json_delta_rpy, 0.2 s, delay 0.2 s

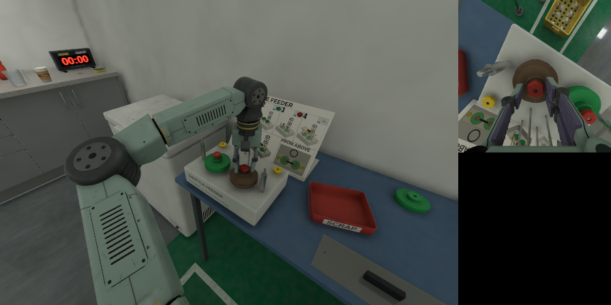R 671 -226 111, -1 0 -100, 45 89 0, 40. Base. Camera 239 -28 514, 76 -25 -59, -31 -95 0

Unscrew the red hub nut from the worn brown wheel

{"arm": {"position": {"x": 0.0, "y": 0.2, "z": 0.4}, "rotation": {"roll": 0.0, "pitch": 0.0, "yaw": 21.3}, "grip": 0.16}}
